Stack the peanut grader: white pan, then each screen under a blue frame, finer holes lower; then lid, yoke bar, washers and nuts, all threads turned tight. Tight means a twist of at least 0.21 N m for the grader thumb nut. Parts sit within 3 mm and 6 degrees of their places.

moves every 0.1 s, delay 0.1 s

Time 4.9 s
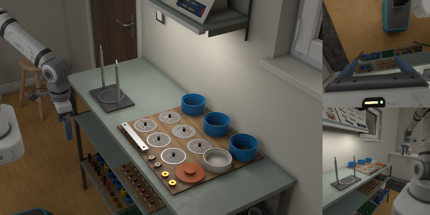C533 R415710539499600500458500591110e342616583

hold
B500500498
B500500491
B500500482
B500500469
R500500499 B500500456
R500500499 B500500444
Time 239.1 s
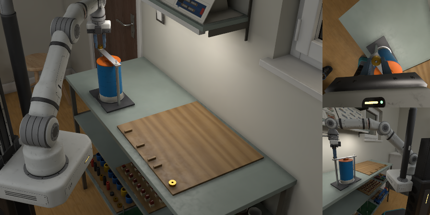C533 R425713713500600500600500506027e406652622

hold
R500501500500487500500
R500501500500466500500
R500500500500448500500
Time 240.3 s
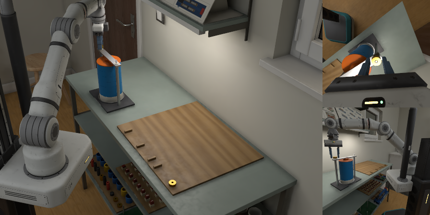C533 R425712713500600500478500598035e406652622

R500499500500440500500
R501500500500441499500
R500500500500441499500
R499499500500441500500
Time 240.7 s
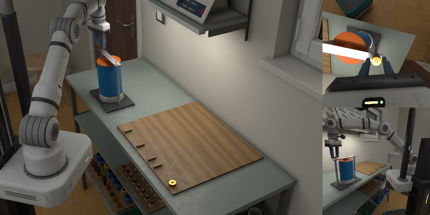C533 R425712713500600500419500559035e406652622

R500499500500440500500
R500500500500440500500
R500500500501441499500
R500500500501441499500
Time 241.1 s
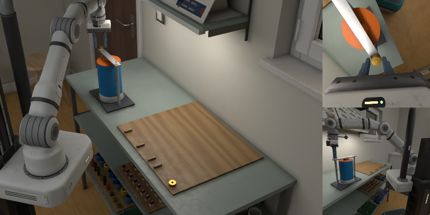C533 R425712714500600500402500480035e406652622

R500500500500441499500
R500500499500441500500
R500500500500441500500
R500499499500440499500
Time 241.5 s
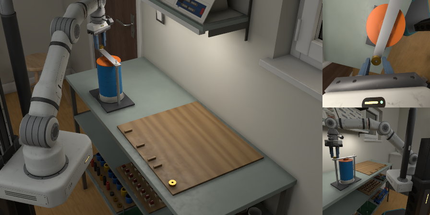C533 R425712713500600500456500410035e406652622

R500500500500440499500
R500500500501441500500
R501500500501441500500
R501499500500441499500
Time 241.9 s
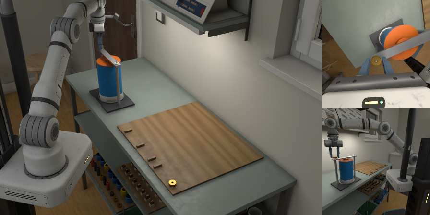C533 R425712713500600500527500404035e406652622

R500500500500440499500
R499500500500453500500
R500500499500475500500
hold
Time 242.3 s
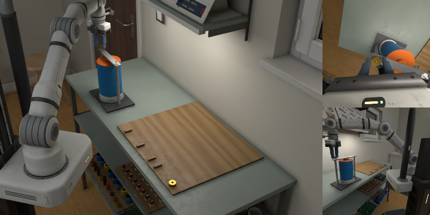C533 R425712713500600500587500450035e406652622

R500500500500499500500
R500500500500500500465
R500499500
hold
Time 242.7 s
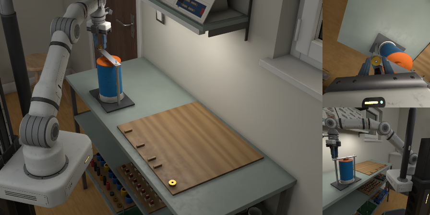C533 R425712713500600500590500456035e406652622

hold
hold
hold
R500500500500512500500
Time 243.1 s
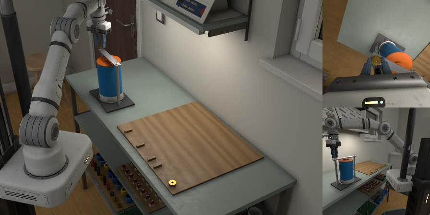C533 R425712713500600500590500456027e406652622

R500500500500534501500
R500500500500552501500
R500500500500559501500
R500500500500559500500
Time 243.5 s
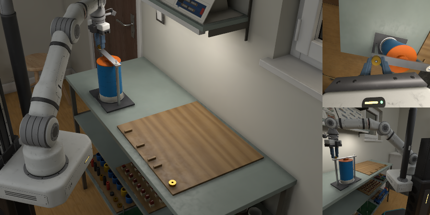C533 R425712713500600500566500425027e406652622

R500500500500559501500
R500500500500559501500
R500500500500560500500
R500500500500560500500
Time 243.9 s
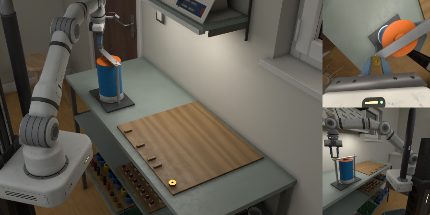C533 R425712713500600500490500401027e406652622

R500500500500559501500
R500500500500559501500
R500500500500559501500
R500500500500560501500
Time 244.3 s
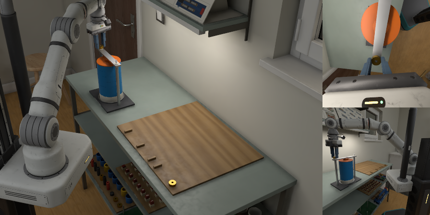C533 R425712713500600500420500440027e406652622

R500500500500560501500
R500500500500559501500
R500500499500559501500
R500500499500559501500
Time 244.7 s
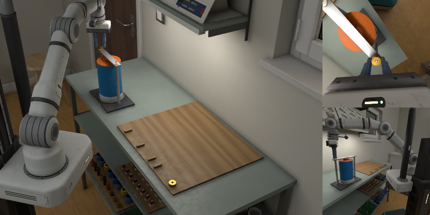C533 R425712714501600500402501518027e406652622

R500500500500560502500
R500500500500560502500
R500500500500559501500
R500500500500559501500
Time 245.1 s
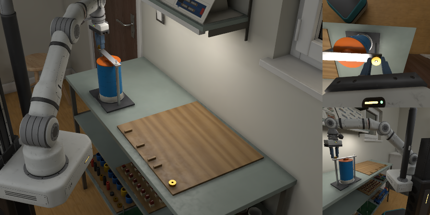C533 R425712713501600499446501584027e406652622

R500500500500559501500
R500500500500560501500
R500500500500560500500
R500500500500559500500
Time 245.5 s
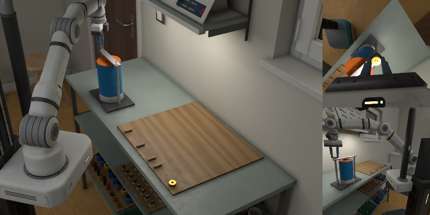C533 R425712713500600499535501594027e406652622

R500500500500559500500
R500500500500559500500
R500500500500560501500
R500500500500547501500
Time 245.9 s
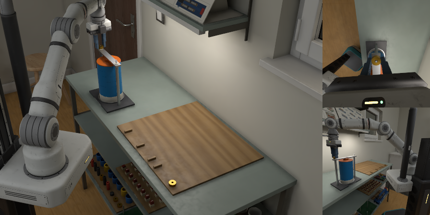C533 R425712713500600500588500548027e406652622

R500500500500525501500
hold
R500500500500501500500
hold
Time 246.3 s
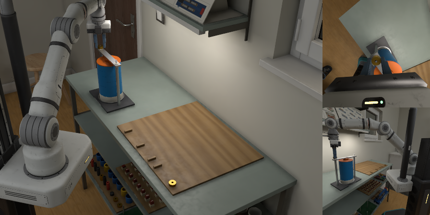C533 R425712713500600500600500506027e406652622

hold
hold
hold
R500501500
hold
hold
R500501500500500500510
R500501500500500500508
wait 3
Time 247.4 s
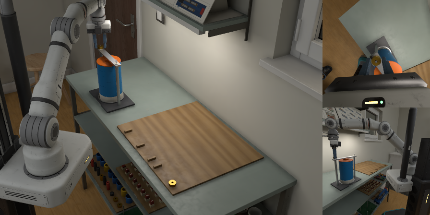C533 R425713713500600500600500506036e406652622

hold
R500500500500488500500
R500500500500466500500
R500500500500448500500
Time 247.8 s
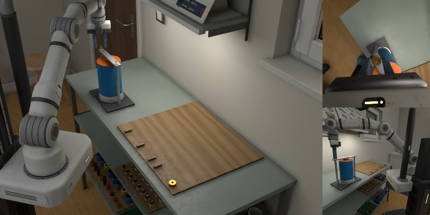C533 R425713713500600500599500517035e406652622

R500499500500441500500
R500499500500441500500
R500500500500441500500
R500500500500441500500
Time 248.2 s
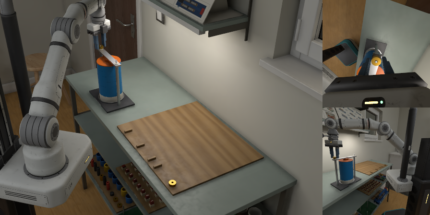C533 R425713713500600500556500583035e406652622

R500500500501441499500
R500500500501441499500
R500499499500440500500
R500500499500440500500
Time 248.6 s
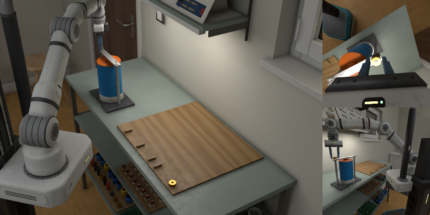C533 R425713713500600500468500595035e406652622

R501500500500441500500
R500499500500441499500
R500500500500441499500
R500500500500440499500
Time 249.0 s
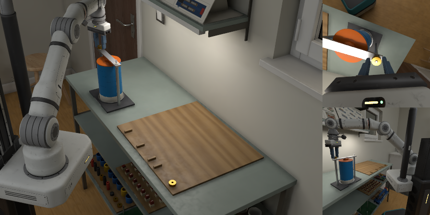C533 R425713713500600500413500550035e406652622

R500500500500441500500
R500500500500441500500
R500500500500441500500
R500499500501440499500
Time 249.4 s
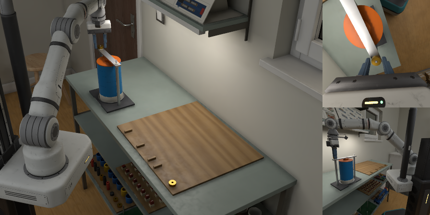C533 R425713714500600500404500471035e406652622

R500499499501441499500
R500500500500441499500
R500500500500441500500
R500500500500440500500
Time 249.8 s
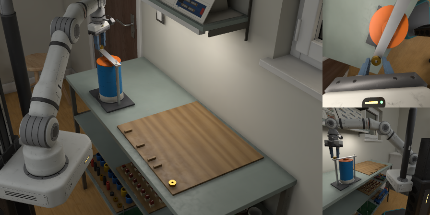C533 R425713713500600500456500410035e406652622

R500500500501440500500
R500500500501441499500
R500500500500441499500
R500499499500441499500
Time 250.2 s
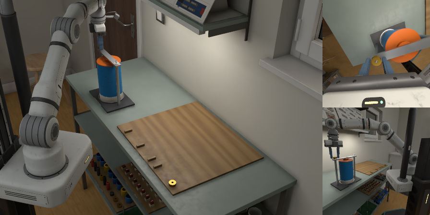C533 R425713714500600500536500407035e406652622

R500500500500441500500
R500500500501453500500
R500500500500475500500
R500499500500492500500
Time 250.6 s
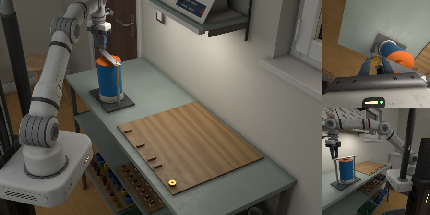C533 R425713714500600500589500454035e406652622

hold
R500500500500500500465
hold
hold
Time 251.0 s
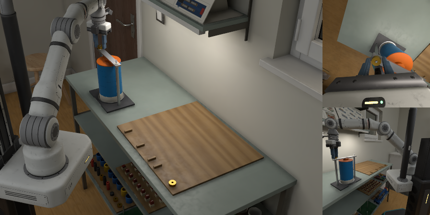C533 R425713713500600500590500456035e406652622

hold
hold
hold
R500500500500513500500
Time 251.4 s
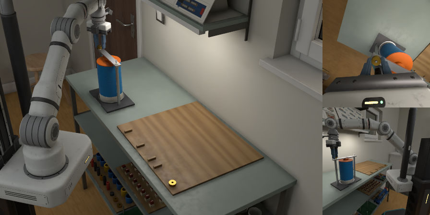C533 R425713713500600500590500456027e406652622

R500500500500534500500
R500500500500552500500
R500500500500558500500
R500500500500559501500
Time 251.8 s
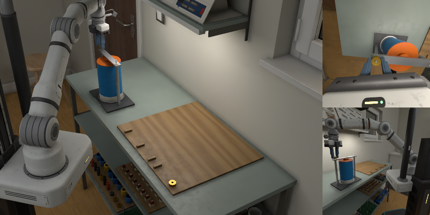C533 R425713713500600500549500413027e406652622

R500500500500559501500
R500500500500560501500
R501500500500560500500
R501500500500559501500
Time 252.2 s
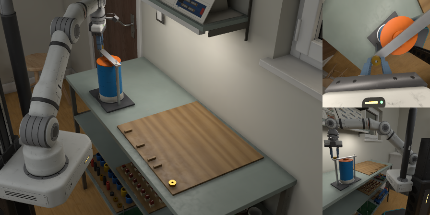C533 R425713713500600500469500405027e406652622

R501500500500559501500
R500500500500560501500
R500500500499560501500
R500500499499559501500
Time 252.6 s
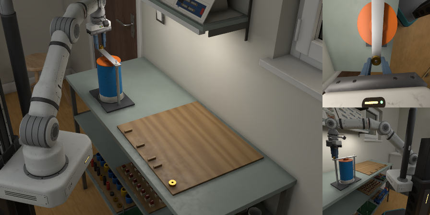C533 R425713714500600501414501449027e406652622

R500500499500559501500
R500500499500559501500
R500500499500560501500
R500500499499560501500
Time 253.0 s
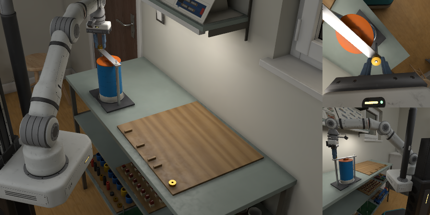C533 R425713714501600500407501538027e406651622

R500500499500559502500
R500500499500559502500
R500500499500559501500
R500500500500560501500
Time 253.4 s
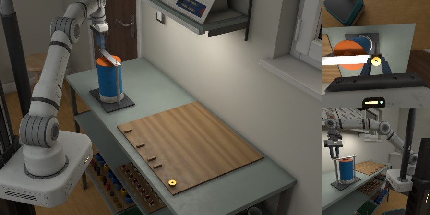C533 R425713713501600500455500589027e406652622

R500500500500560501500
R500500500500559501500
R500500500500559501500
R500500500500559501500
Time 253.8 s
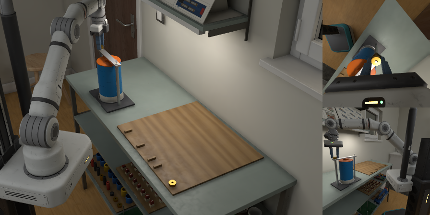C533 R425713713500600500535500594027e406652622

R500500500500560501500
R500500500500560500500
R500500500500559501500
R500500500500547501500
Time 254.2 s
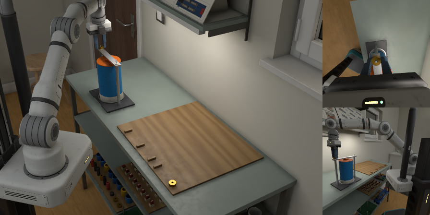C533 R425713713500600500593500538027e406652622

R500500500500525501500
hold
hold
R500500500499500500510
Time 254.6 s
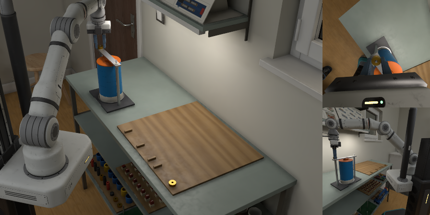C533 R425713713500600500600500507027e406652622

R500500500499500500508
hold
hold
R500499500501496501500
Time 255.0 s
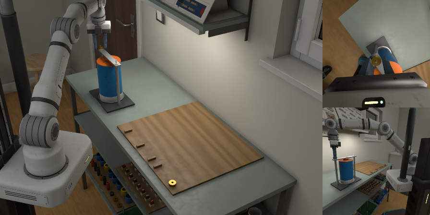C533 R425713713500600499600500507035e406652622

R500500500501478500500
R500500500500457500500
R500500500500445499500
R500500500500442500500
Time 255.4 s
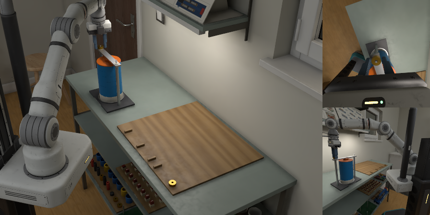C533 R425713714500600500585500552035e406652622

R500499499500441500500
R500500499500441499500
R500500501500442499500
R500499500500442500500
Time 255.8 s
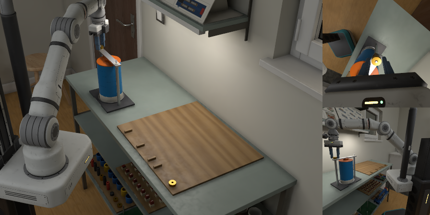C533 R425713713500600500530500595035e406652622

R500500500500442500500
R500500500501442500500
R500500500500442499500
R500499500500441499500
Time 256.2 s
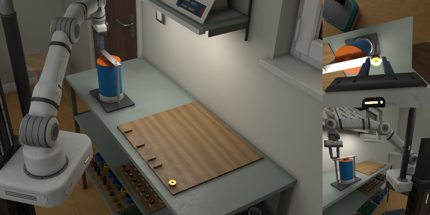C533 R425713713500600500444500583035e406652622

R500500500500441500500
R500500500500442500500
R500500499500442499500
R500500500500442499500
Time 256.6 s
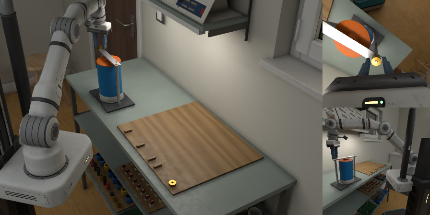C533 R425713713500600500401500516035e406652622

R500499500500442500500
R500500500500442500500
R500500500500442500500
R500500500501441499500
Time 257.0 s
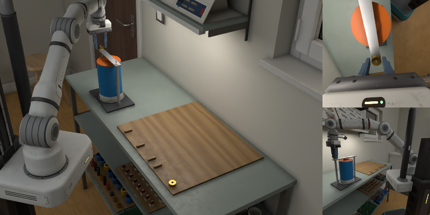C533 R425713714500600500414500448035e406652622

R500500500501441499500
R500499499500442499500
R500500499500442500500
R500500500500442500500
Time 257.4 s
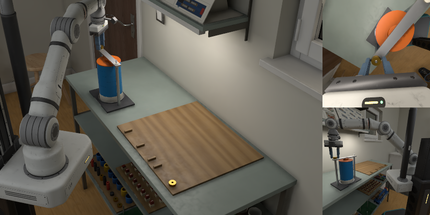C533 R425713713500600500488500401035e406652622

R501500500500442500500
R500499500500442499500
R500500500501441499500
R500500500501445500500
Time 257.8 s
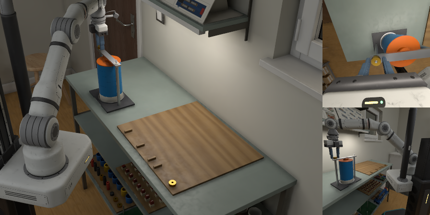C533 R425713713500600499556500417035e406652622

R500500500500464500500
R500500500500485500500
hold
R500499499500500500465
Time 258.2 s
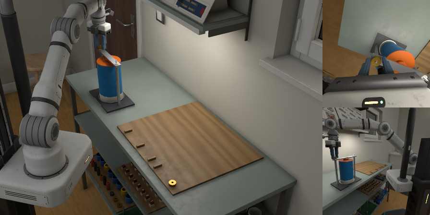C533 R425713713500600500585500448035e406652622

hold
hold
hold
hold
